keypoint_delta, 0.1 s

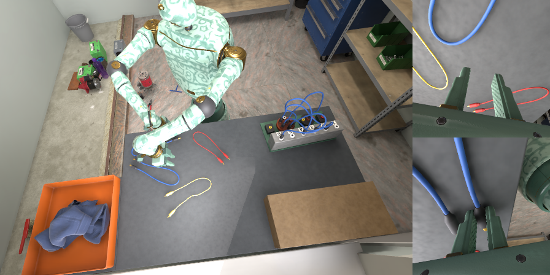R -261 1013 548, 33 94 10, -28 -1 96, 14. L -235 932 354, 34 94 1, -2 0 100, 31. Base. Camera 1028, -6 89 45, 100 7 0

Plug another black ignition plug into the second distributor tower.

R496484507496500513504501486 L500500501
